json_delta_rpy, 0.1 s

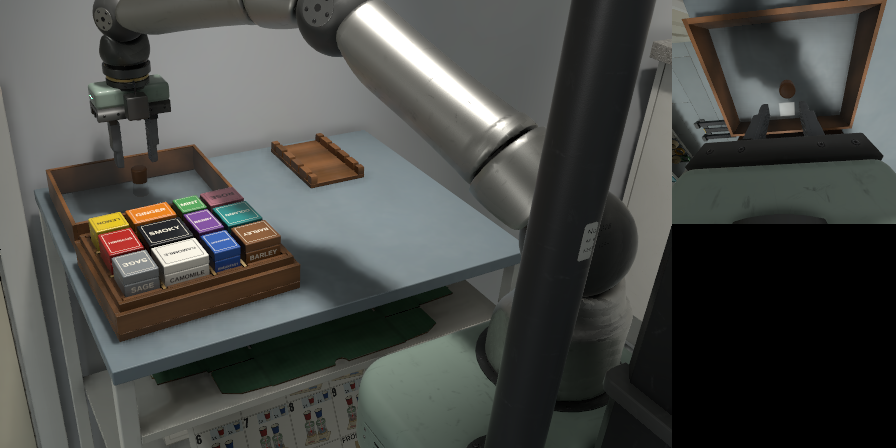R 676 288 102, 0 0 -100, 0 -100 0, 42. Base. Camera -416 553 620, 75 -44 -50, -48 -88 4

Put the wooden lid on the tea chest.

{"arm": {"position": {"x": 5.2, "y": -2.2, "z": -2.7}}}
